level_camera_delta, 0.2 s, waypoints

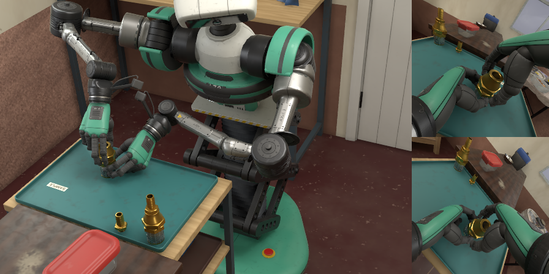R -323 944 1309, -1 100 1, -15 1 -99, 61, tips 15 9 125, 24 84 125, 7 85 126, -10 40 66, -21 39 60. L -319 985 1306, -86 50 -7, -9 -1 100, 33, tips 16 -24 124, 24 -72 125, 7 -72 125, -10 -43 56, -22 -42 51. Base. Camera 1019, -3 57 82, 100 6 0

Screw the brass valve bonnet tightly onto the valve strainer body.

R500501499500451499501t499498500i500500500m500500500r500500500l501500499 L500500500500500500485t500481495i499509498m500508498r499500499l500500500 B500499500
